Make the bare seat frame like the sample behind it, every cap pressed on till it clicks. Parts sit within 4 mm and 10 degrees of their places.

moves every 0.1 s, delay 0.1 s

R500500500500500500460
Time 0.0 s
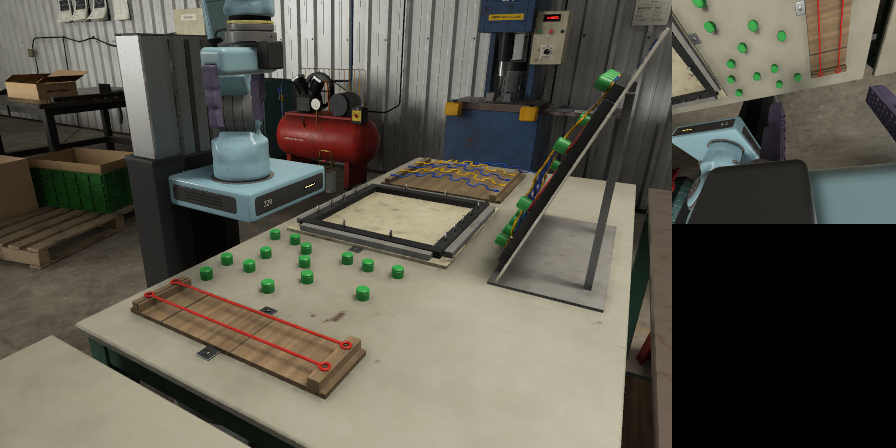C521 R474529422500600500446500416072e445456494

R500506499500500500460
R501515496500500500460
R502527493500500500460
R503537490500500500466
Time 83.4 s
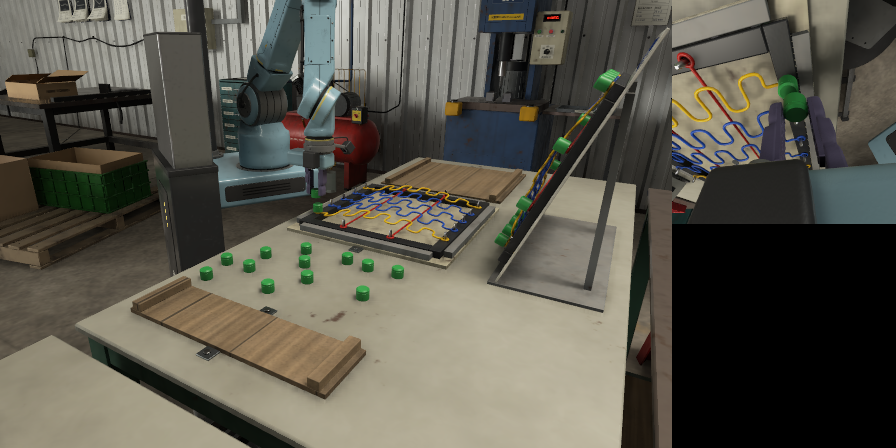C521 R495583506500600499416500554021e490457537

R517505523
R511507514
R505506507
R502503503
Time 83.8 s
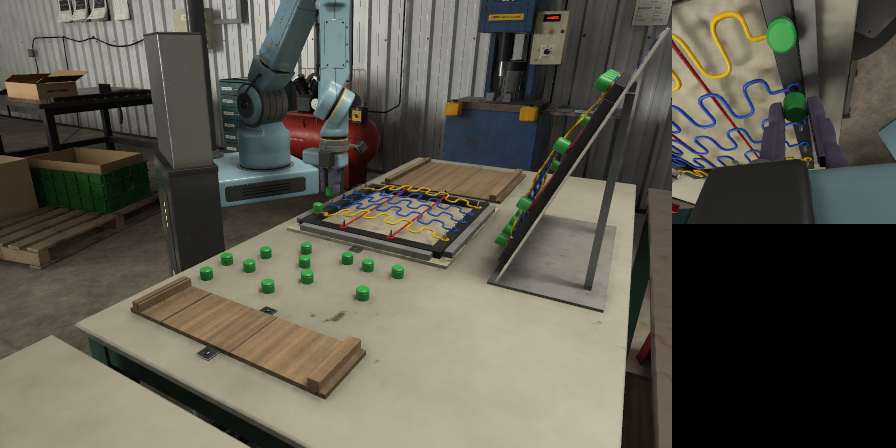C521 R502586515500600499416500554021e496458542

hold
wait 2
R500502499
R500505500
R500506500
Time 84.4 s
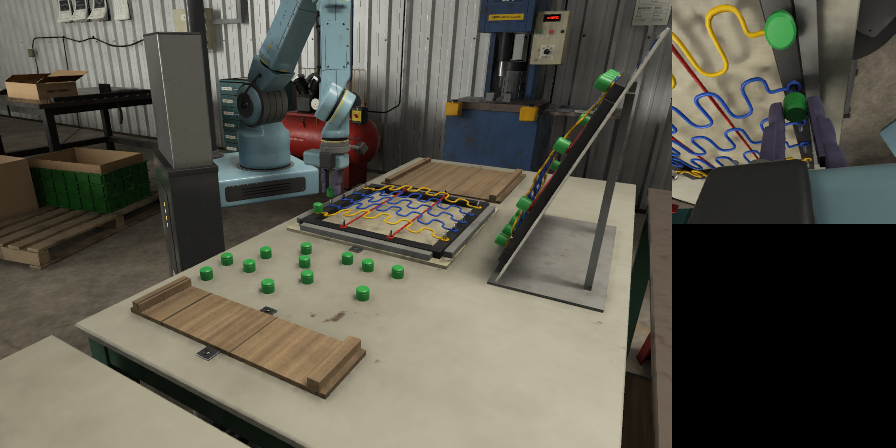C521 R502586515500600499416500554021e496458541

R500506500
R500506500
R500505500
R500505500
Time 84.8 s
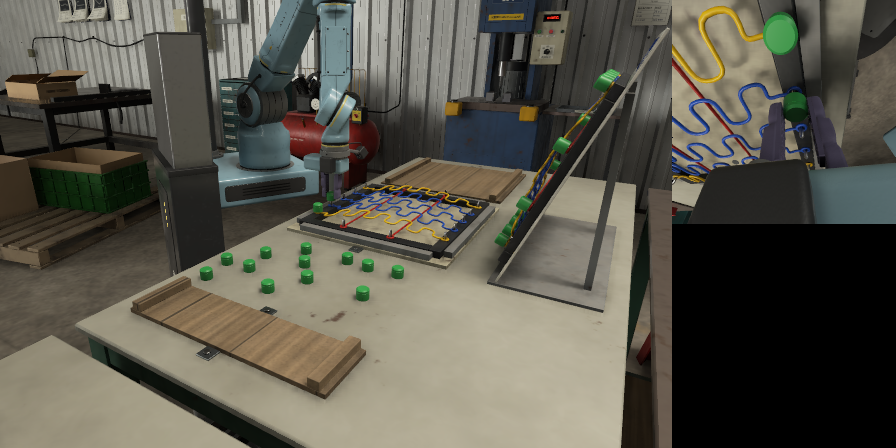C521 R503589515500600499416500554021e497460538

R500506500
R500506500
R500505500
R500505500
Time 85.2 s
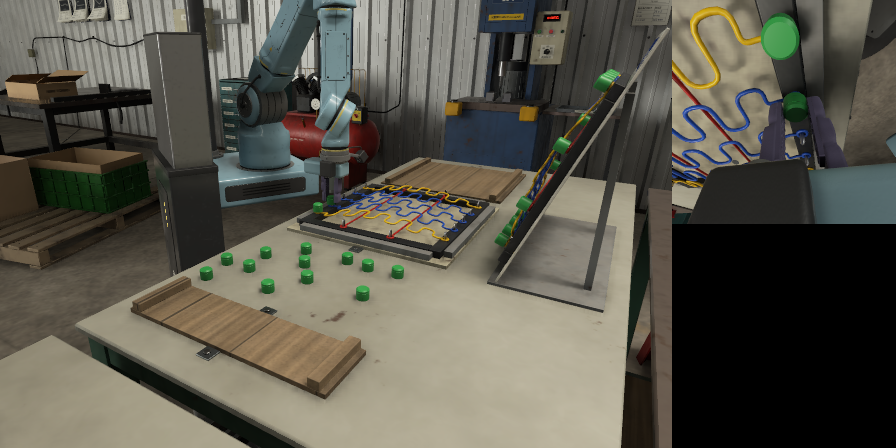C521 R503591515500600499416500554021e497462535

R500507500
hold
R500503500
R500501500
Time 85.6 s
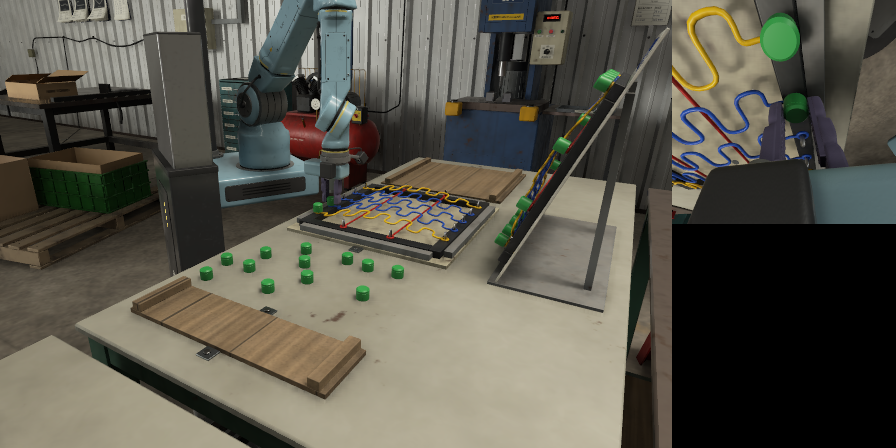C521 R503592515500600499416500554021e497462535

R500499500
R500498500
hold
hold
R500500500
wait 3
R500500500500500500511
hold
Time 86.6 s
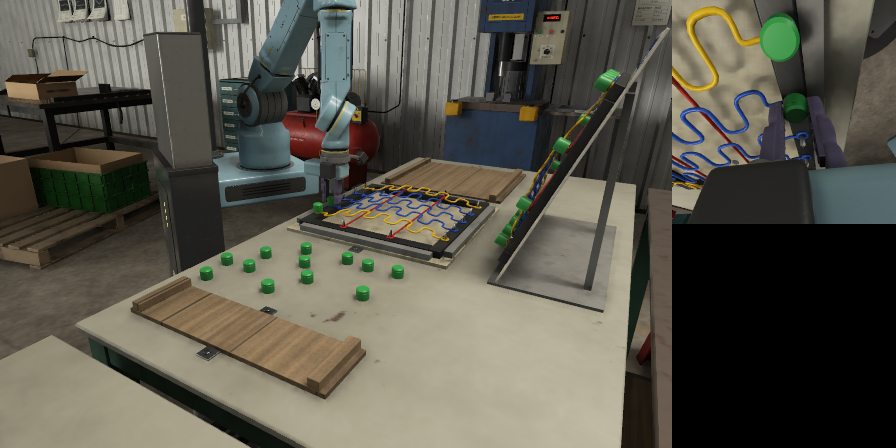C521 R503592515500600499416500554021e497462535

hold
hold
R500496499
R499487497
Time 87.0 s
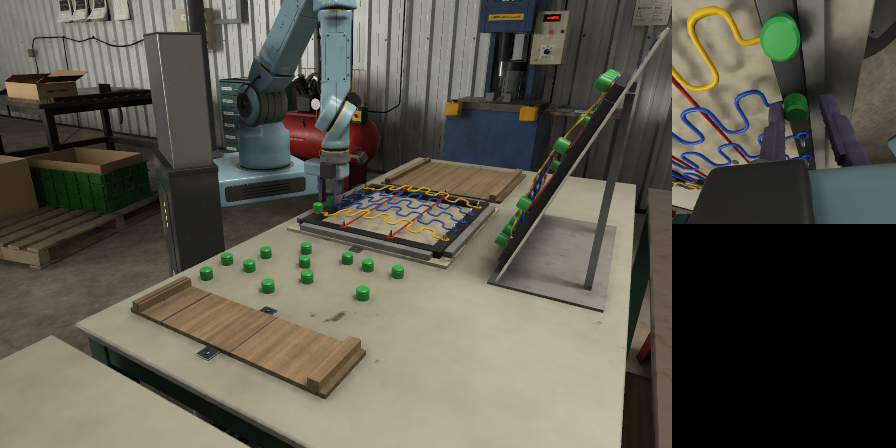C521 R503592515500600499416500554032e497462535

R496481488
R488484472
R480490458
R477496453
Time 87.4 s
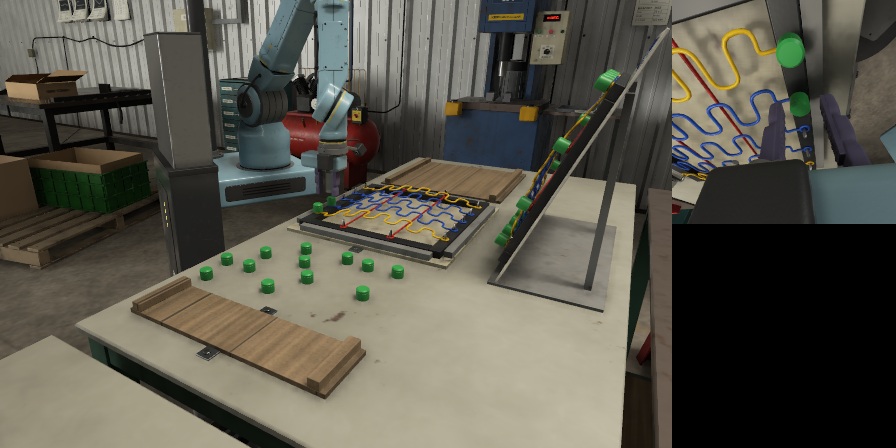C521 R500585509500600499416500554032e495459539

R477499453
R477500453
R477500453
R477501453
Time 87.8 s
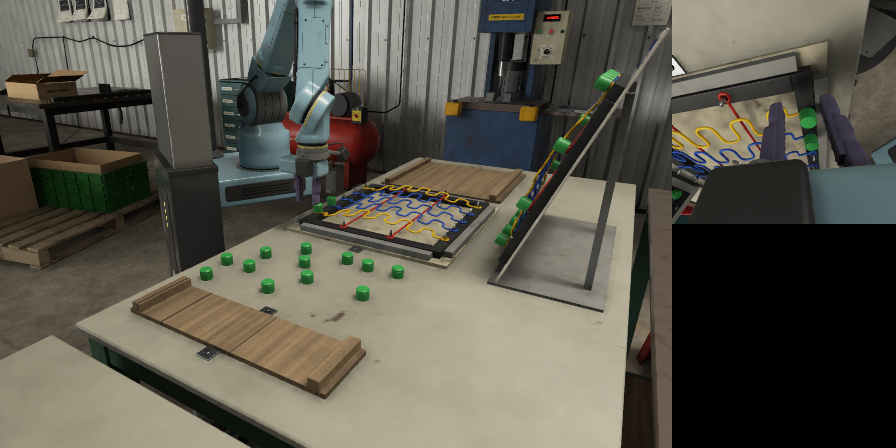C521 R489584489500600500416500554032e489462528

R478501454
R477500453
R479502456
R481506461
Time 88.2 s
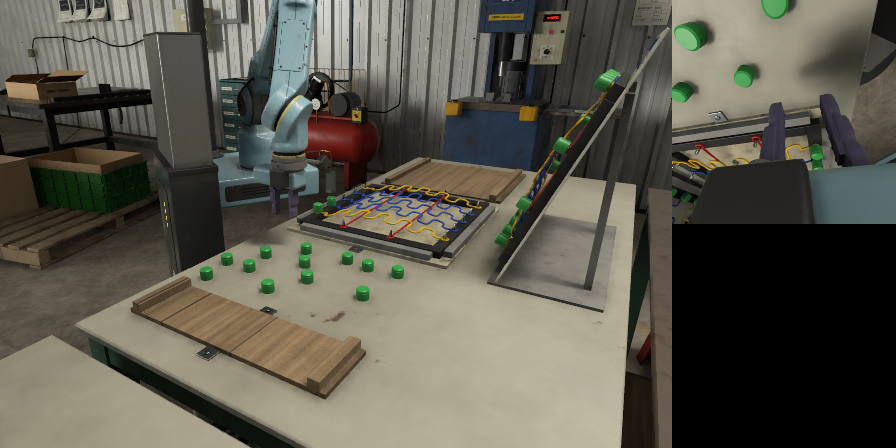C521 R479584468500600500416500554032e484468517

R486509471
R491511483
R496511492
hold
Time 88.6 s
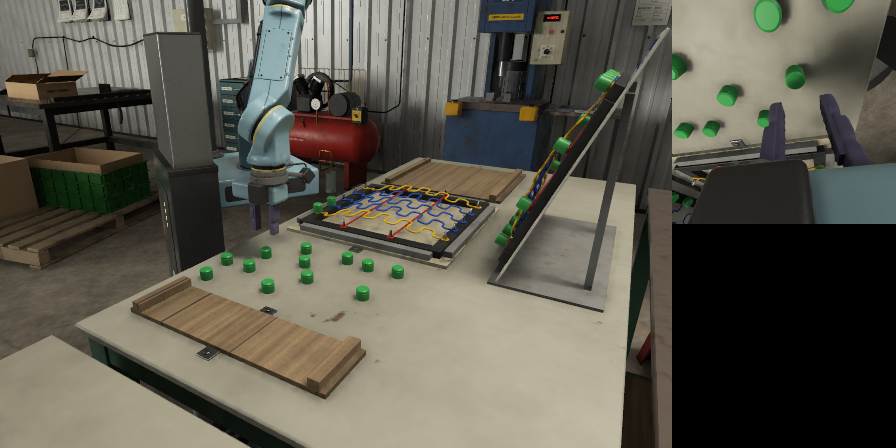C521 R472588456500600500416500554032e480475508

hold
hold
hold
R500507500
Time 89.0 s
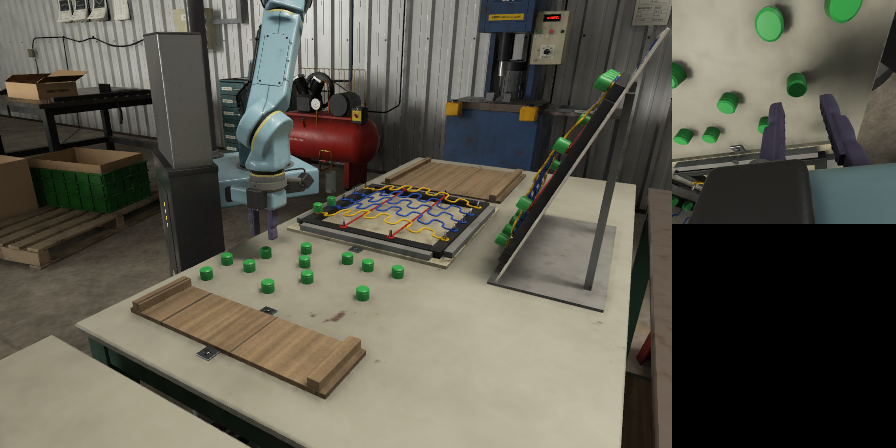C521 R471589455500600499416500554032e480476507

R500515500
R500518500
R500516501
R499512501
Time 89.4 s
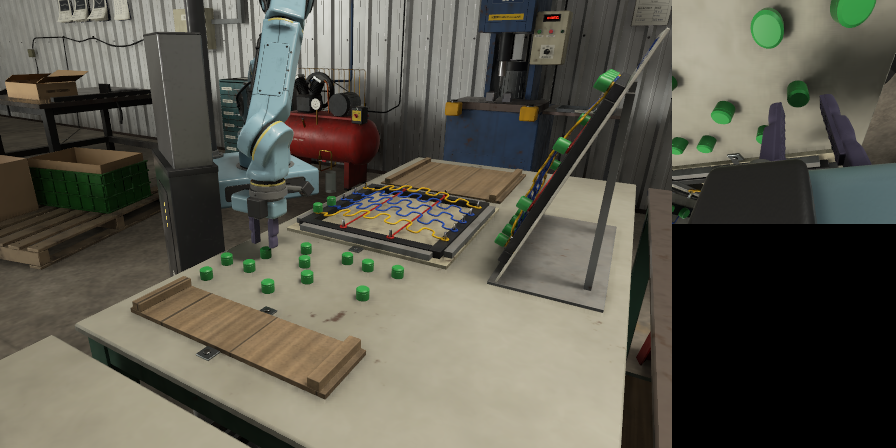C521 R471594455500600499416500554032e480479505

R499509501
hold
R500501500
hold
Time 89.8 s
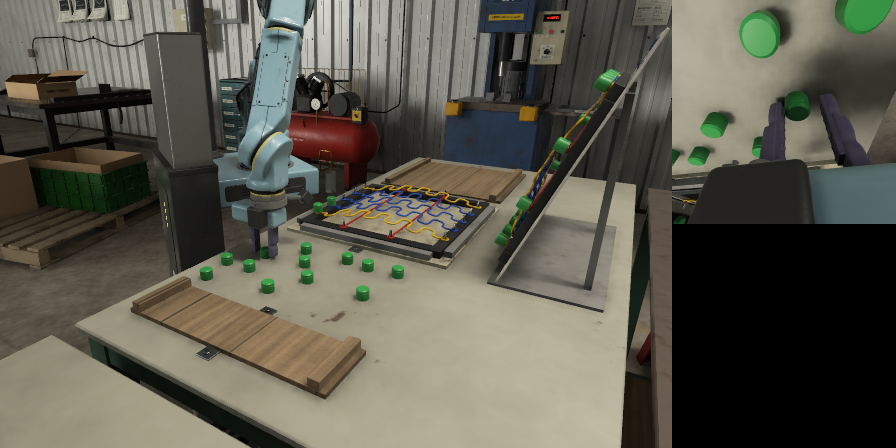C521 R471598455500600499416500554032e480482503

hold
R500500500500500500468
hold
hold
hold
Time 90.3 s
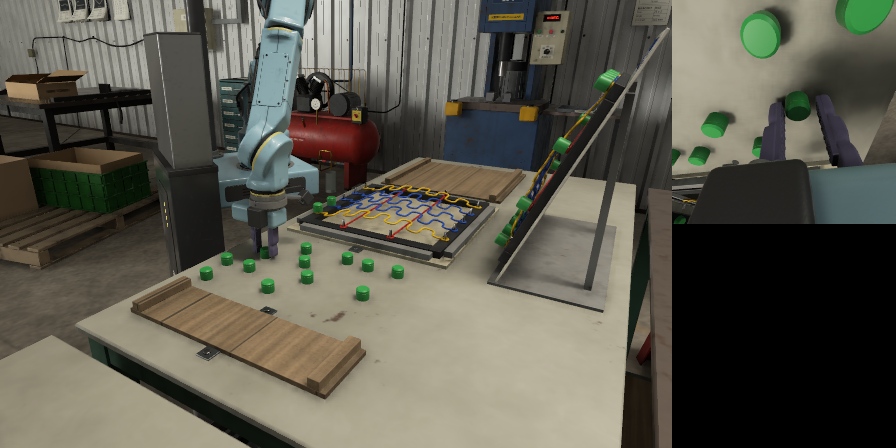C521 R471598455500600499416500554023e480482503

hold
hold
R500499500
R500490500
R501480502
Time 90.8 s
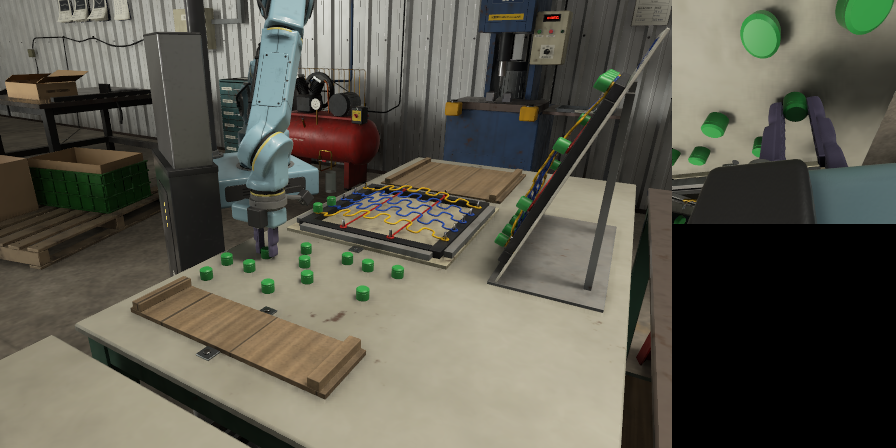C521 R471598455500600499416500554021e480481503

R505469510
R511465520
R516475532
R520487540
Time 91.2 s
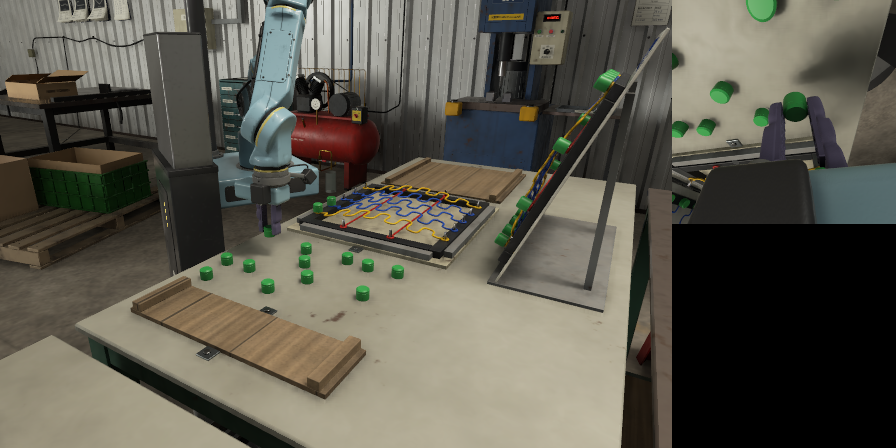C521 R474586460500600499416500554021e481472511

R522496544
R523499545
R523500546
R523500545
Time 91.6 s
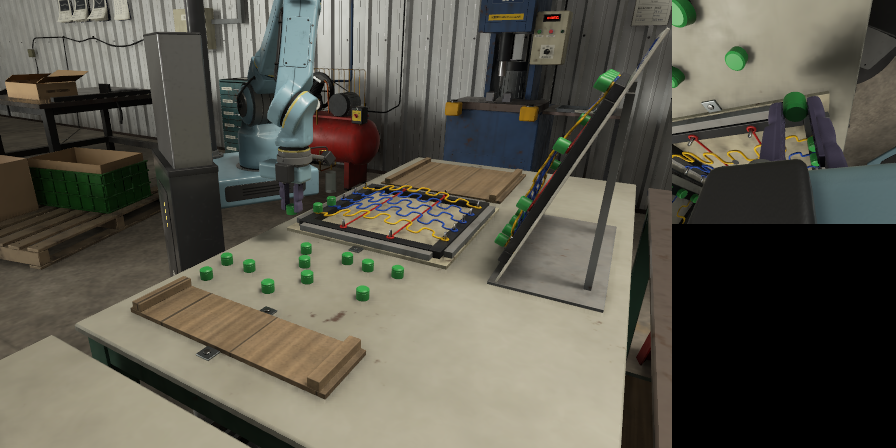C521 R484583478500600499416500554021e487464524

R522500544
R523500545
R523500545
R523500545
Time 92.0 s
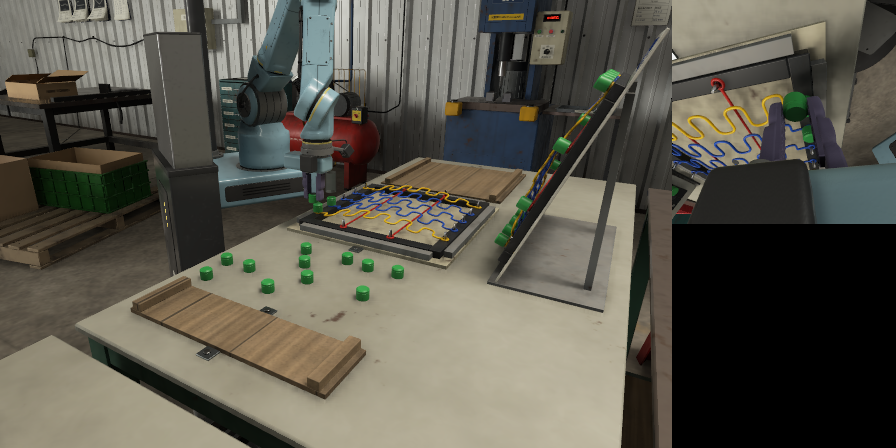C521 R494583497500600499416500554021e492459535

R522500545
R522500545
R520502540
R516503532
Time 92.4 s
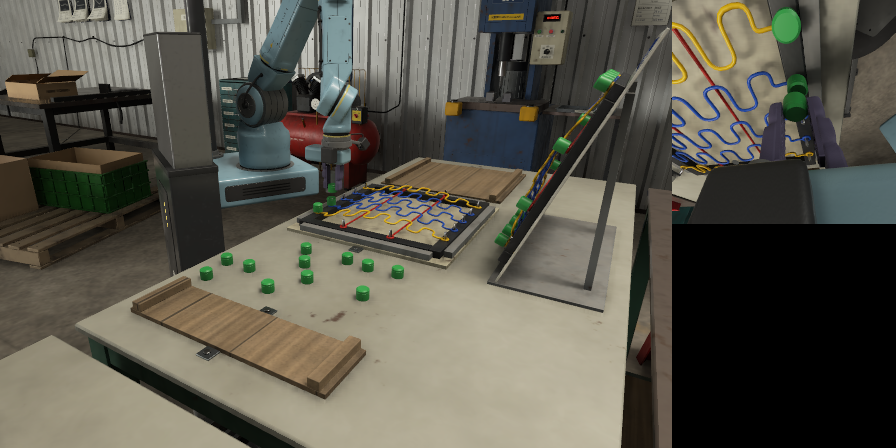C521 R506583519500600499416500554021e499456549

R510505521
R506507512
R503505505
hold
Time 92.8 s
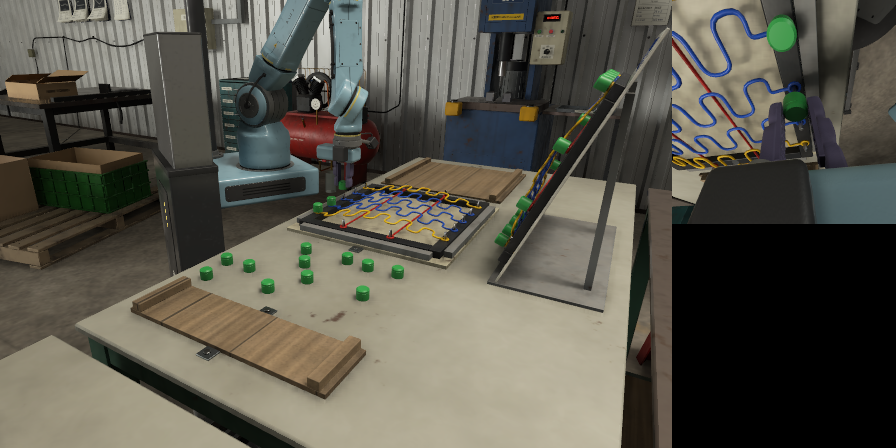C521 R510585527500600499416500554021e501457551

hold
hold
R500501500
R500503500
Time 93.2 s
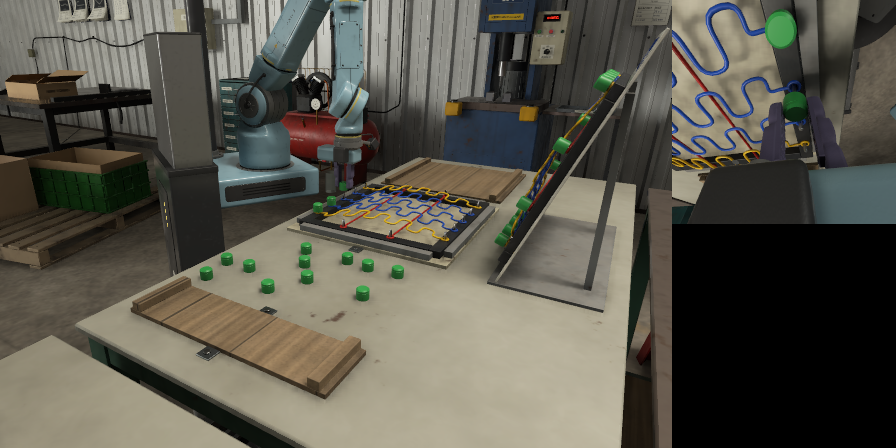C521 R510586527500600499416500554021e502457551

R500505500
R500505500
R500505500
R500506500
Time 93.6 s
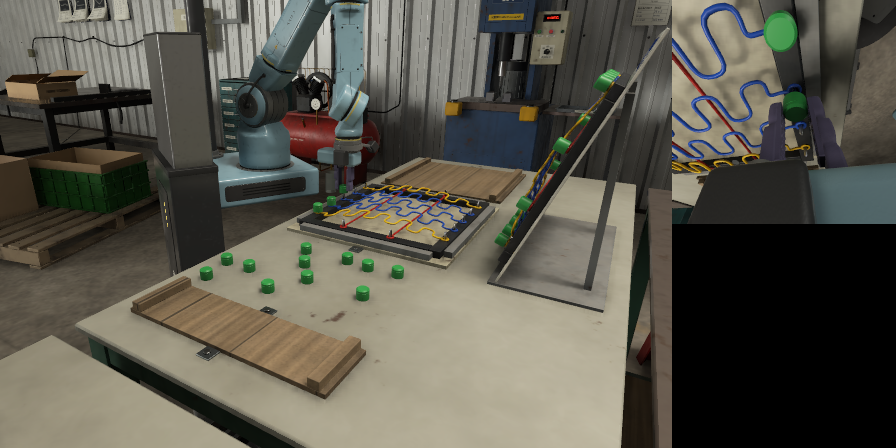C521 R510588527500600499416500554021e502458549

R500506500
R500506500
R500505500
R500505500
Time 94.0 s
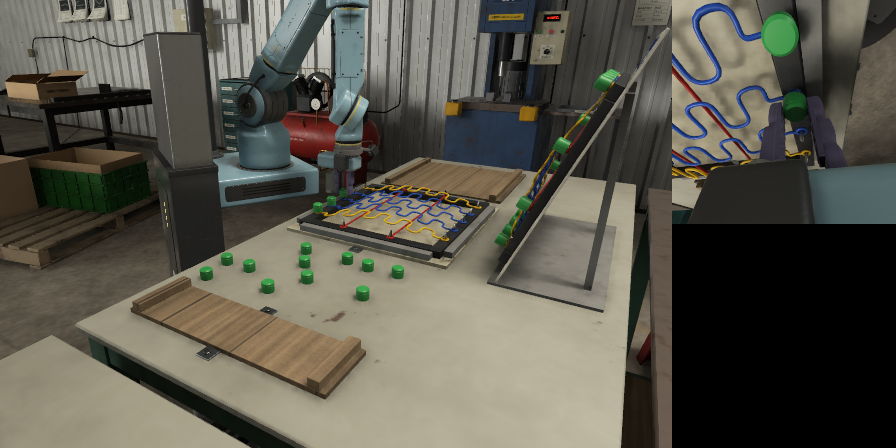C521 R510590527500600499416500554021e503460546

R500505500
R500506500
R500506500
hold
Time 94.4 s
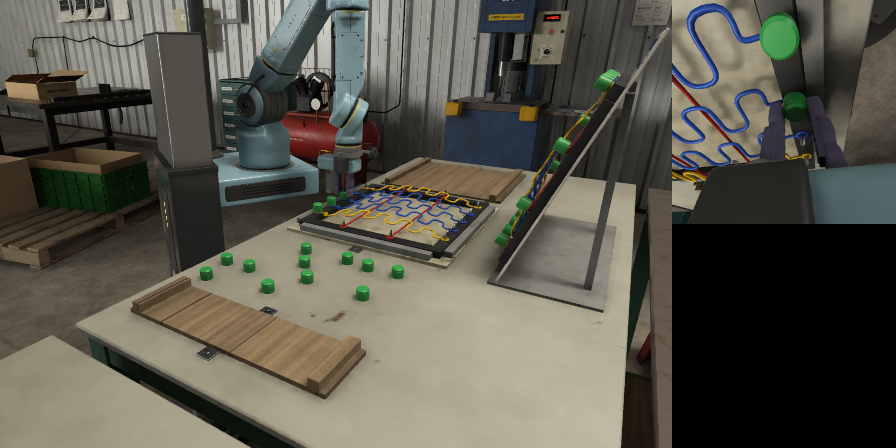C521 R510592527500600499416500554021e503461544

R500503500
R500501500
R500499500
hold
R500498500
hold
hold
R500500500
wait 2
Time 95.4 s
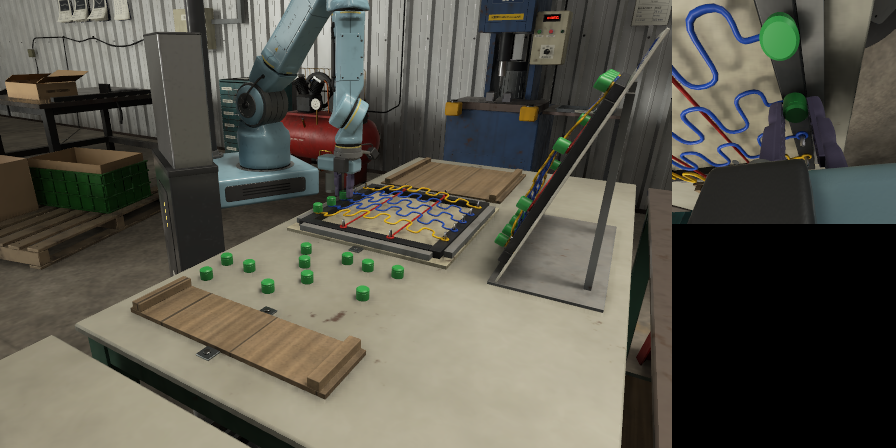C521 R510592527500600499416500554021e503461543

hold
R500500500500500500511
hold
hold
hold
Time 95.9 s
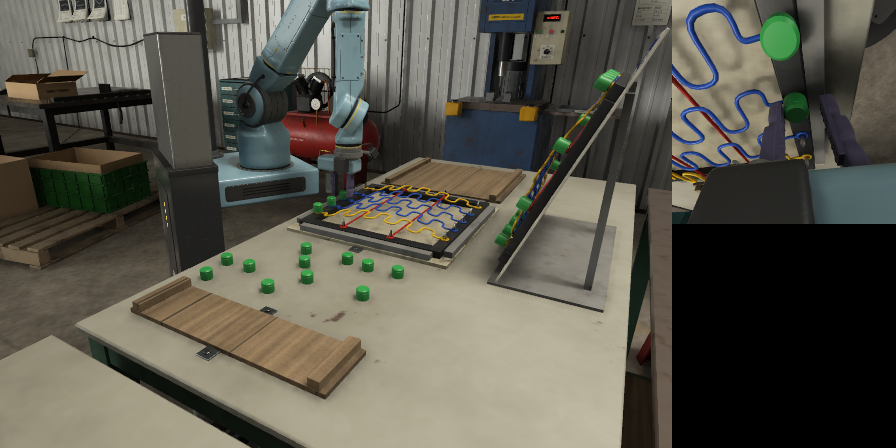C521 R510592527500600499416500554032e503461543

R500497500
R500488498
R496482491
R486484477
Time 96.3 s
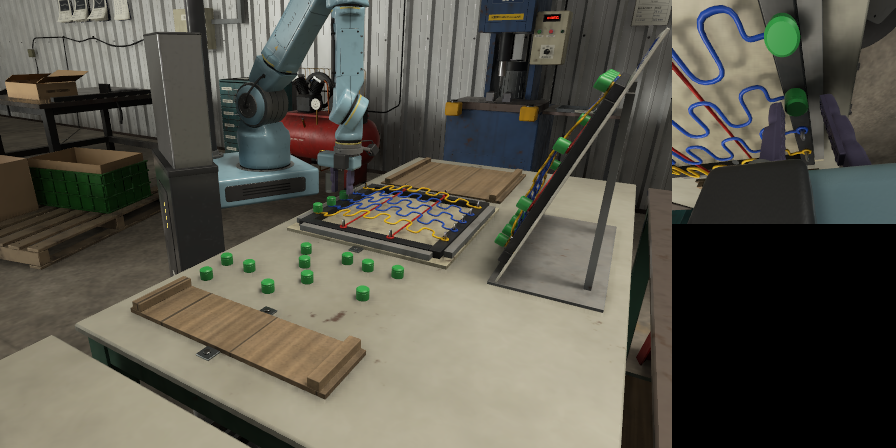C521 R510588526500600499416500554032e503460546

R477490464
R473495458
R472499458
R472500458
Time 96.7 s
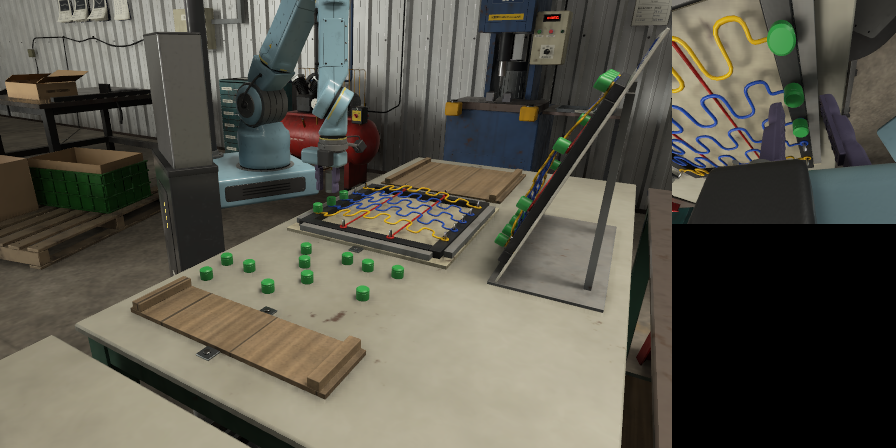C521 R500584511500600499416500554032e496457543

R472500458500500500500
R473500459
R472500459
R472500459
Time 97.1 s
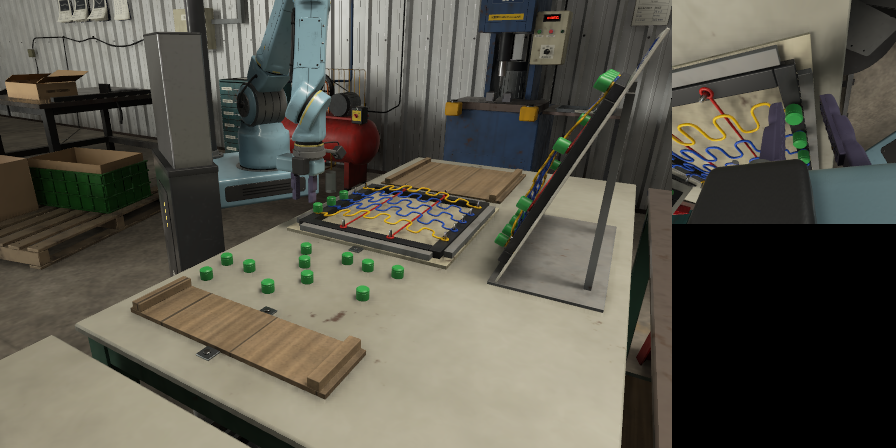C521 R487584493500600500416500554032e489460531

R473500459
R473500458
R472500458
R472500458
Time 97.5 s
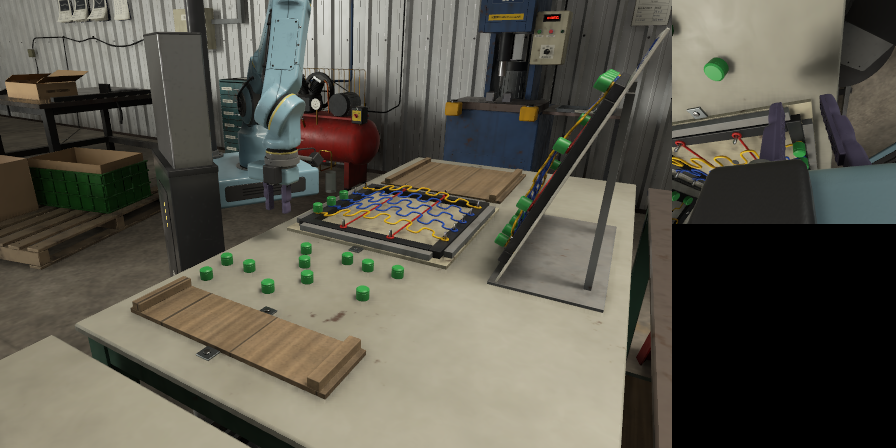C521 R474584476500600500416500554032e482464521

R472501458
R473501459
R474502460
R477505466
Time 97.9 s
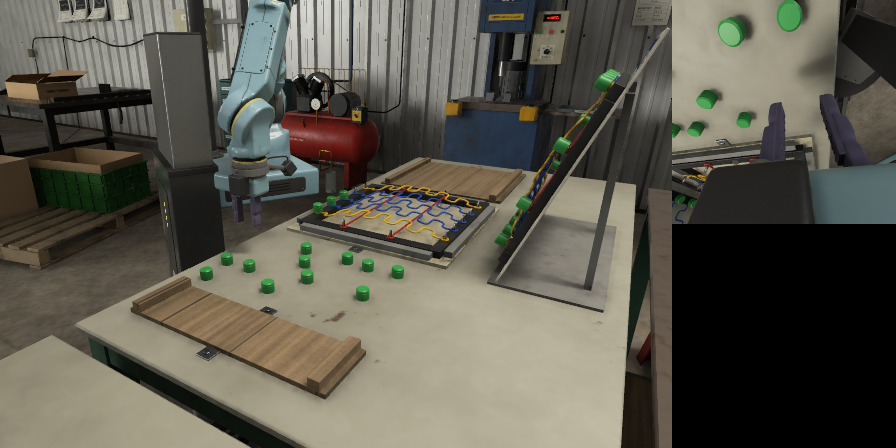C521 R462585458500600500416500554032e476471511

R481509473
R489511484
R495511492
R499506498
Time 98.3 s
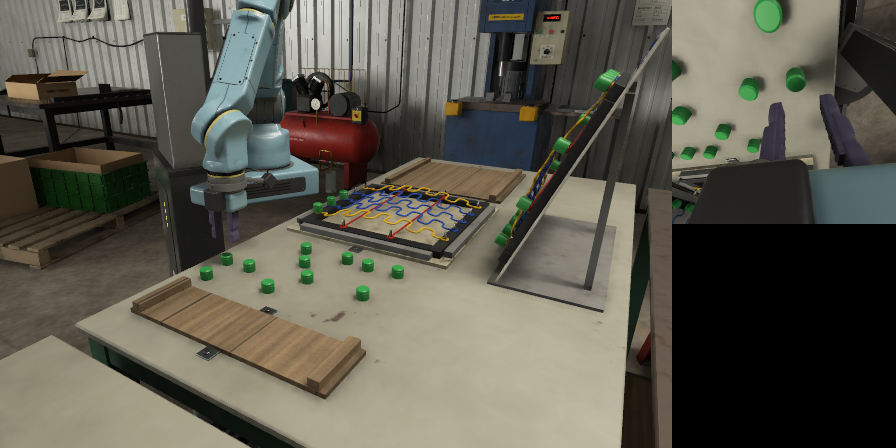C521 R454588448500600500416500554032e471478503

R500502500
hold
hold
R500507500
R500514500
